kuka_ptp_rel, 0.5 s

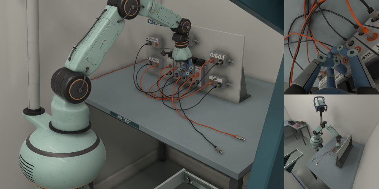R joints 2 32 80 1 55 -8, 578 -21 108, 8 0 -100, 99 10 8, 14, tips 0 27 99, 9 2 142, -8 0 143. Torso joints 249. Base. Camera -644 -1115 778, 59 68 -43, 74 -67 -4

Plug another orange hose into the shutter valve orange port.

PTP_REL {A1 0.10, A2 2.25, A3 -3.47, A4 -0.06, A5 1.48, A6 0.70}
GRIP(0.0)
SET_thumb({thumb_x 0.0, thumb_y 1.1, thumb_z 1.4})
